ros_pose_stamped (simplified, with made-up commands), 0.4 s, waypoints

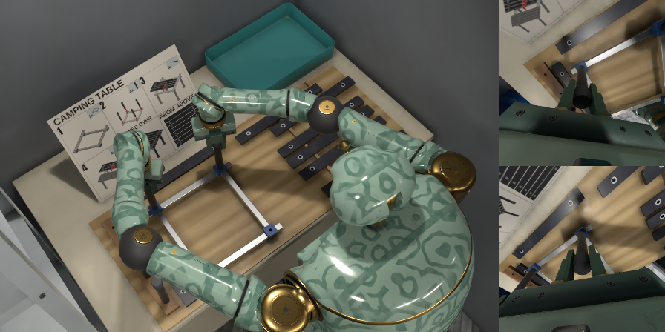R 588 38 172, -1 0 -100, -45 -89 0, 25. L 596 262 170, 0 0 -100, -69 -73 0, 25. Base. Camera -181 475 1557, 41 -29 -86, -62 -79 -3
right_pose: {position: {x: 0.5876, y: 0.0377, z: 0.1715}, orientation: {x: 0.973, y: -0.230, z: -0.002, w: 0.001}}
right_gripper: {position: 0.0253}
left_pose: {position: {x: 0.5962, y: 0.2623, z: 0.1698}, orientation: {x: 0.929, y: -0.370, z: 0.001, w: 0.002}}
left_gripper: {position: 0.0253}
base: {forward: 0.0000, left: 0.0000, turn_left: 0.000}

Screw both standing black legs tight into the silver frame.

right_pose: {position: {x: 0.5877, y: 0.0388, z: 0.1719}, orientation: {x: 0.780, y: -0.626, z: -0.004, w: 0.004}}
right_gripper: {position: 0.0155}
left_pose: {position: {x: 0.5958, y: 0.2621, z: 0.1691}, orientation: {x: 0.679, y: -0.734, z: -0.001, w: 0.001}}
left_gripper: {position: 0.0155}
base: {forward: 0.0000, left: 0.0001, turn_left: 0.001}
